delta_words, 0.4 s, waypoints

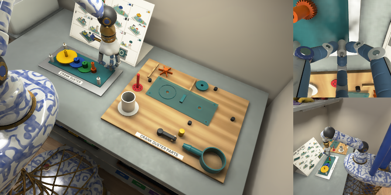R -112 732 744, 1 100 0, 88 0 47, 13, tips 0 -16 147, 13 8 147, -11 7 147. Base. Camera 785, 6 79 61, 100 -7 0

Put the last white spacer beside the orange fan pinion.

R down 8 tipaway 0 open 9t500497500i504502500m494503500 B500500500
